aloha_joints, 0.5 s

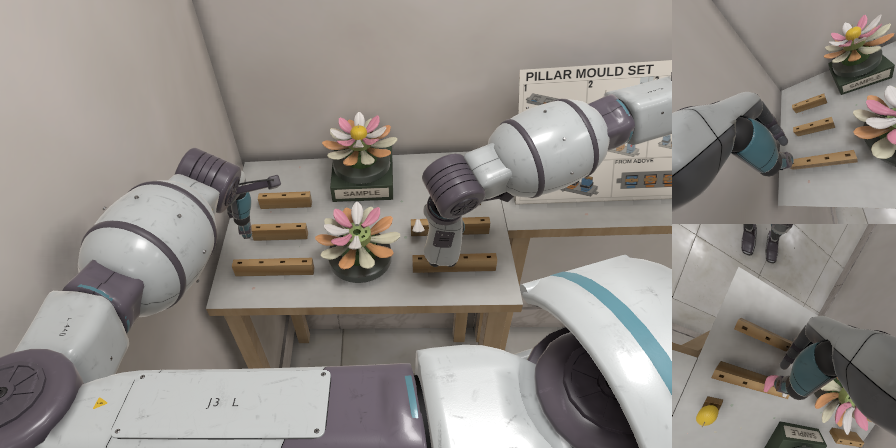R joints 92 17 -98 107 57 -81 -60, 605 94 73, 76 -23 -62, -52 36 -77, 6, tips 22 40 153, 24 77 155, 8 54 93. L joints 108 78 -104 106 -115 47 -141, 683 480 170, 0 0 -100, -100 0 0, 5, tips 21 -40 153, 24 -76 155, 8 -55 93. Torso joints 526. Base. Camera -100 410 928, 68 -10 -72, -25 -96 -11
[1.891, 1.367, -1.820, 1.850, -2.013, 0.818, -2.465, 0.05, 0.021, -0.040, 0.153, 0.024, -0.076, 0.155, 0.008, -0.055, 0.093, 1.613, 0.295, -1.718, 1.874, 0.987, -1.416, -1.047, 0.05, 0.022, 0.040, 0.153, 0.024, 0.077, 0.155, 0.008, 0.054, 0.093, 0.526, 0.000, 0.000, 0.000]

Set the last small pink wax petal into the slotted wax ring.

[1.891, 1.367, -1.820, 1.850, -2.013, 0.818, -2.465, 0.04, 0.021, -0.040, 0.153, 0.024, -0.075, 0.155, 0.008, -0.054, 0.093, 1.602, 0.300, -1.723, 1.832, 0.980, -1.387, -1.082, 0.05, 0.022, 0.039, 0.154, 0.024, 0.077, 0.155, 0.008, 0.054, 0.093, 0.526, 0.000, 0.000, 0.000]
